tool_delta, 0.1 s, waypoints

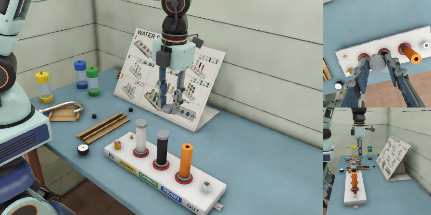R 39 404 686, -1 100 1, 78 1 -63, 36. Base. Camera 1471, 2 52 85, 100 -4 0

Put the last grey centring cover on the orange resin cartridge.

R471574510499500500494 B500500500
